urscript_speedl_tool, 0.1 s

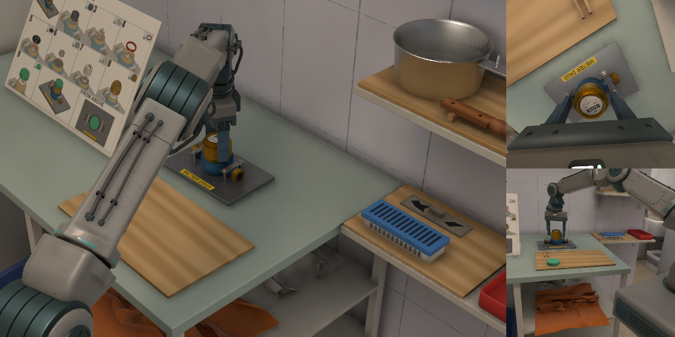R -57 916 1408, 0 100 -1, -32 1 95, 72. Base. Camera 1786, 1 57 82, 100 -2 0

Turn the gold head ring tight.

speedl(in_tool([0.000, 0.000, 0.000, 0.00, 0.00, 0.00]), a=5)
rq_move(139)
set_base([0.000, 0.000, 0.00])
